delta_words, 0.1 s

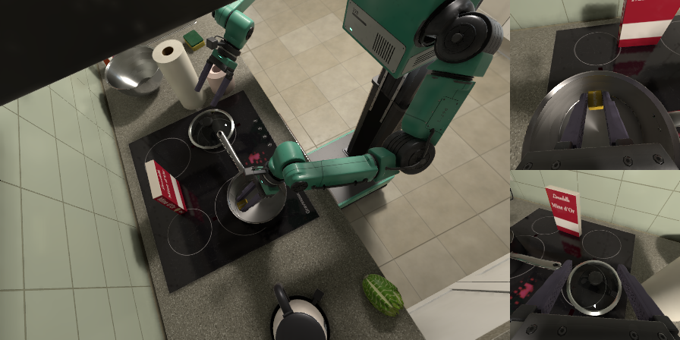R -251 626 562, -61 58 -54, -66 0 75, 80. L -141 734 220, -65 70 -29, -40 0 92, 25. Camera 1733, -13 90 41, 99 14 0

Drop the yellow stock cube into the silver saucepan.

R right 0 tipaway 0 L right 0 tipaway 0 open 18
